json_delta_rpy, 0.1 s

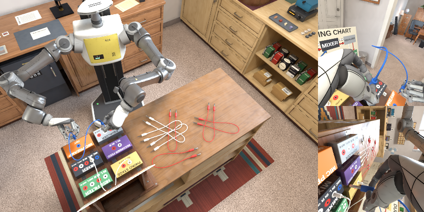R 694 -255 198, 76 29 -58, -36 93 0, 1, tips 18 39 122, 19 63 124, 7 49 68, -11 46 60. L 724 -85 306, -26 -67 -69, -93 36 0, 0, tips 18 -40 122, 19 -64 124, 7 -49 68, -11 -47 60. Base. Camera 1316 14 1288, -53 17 -83, 28 96 2

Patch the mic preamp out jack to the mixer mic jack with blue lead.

{"right": {"position": {"x": -4.1, "y": -2.7, "z": -11.7}, "rotation": {"roll": 0.0, "pitch": 0.0, "yaw": 0.5}, "grip": 0.00}, "left": {"position": {"x": 1.4, "y": -5.3, "z": -9.6}, "rotation": {"roll": 0.1, "pitch": 0.0, "yaw": 0.5}}}
